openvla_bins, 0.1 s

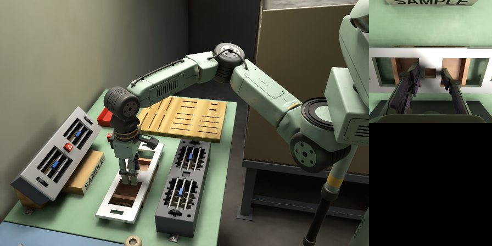R -152 147 939, 2 80 60, 20 -59 78, 44. Base. Camera 706, -2 -80 -61

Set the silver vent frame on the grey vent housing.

128 124 125 128 128 128 74 128 128 128
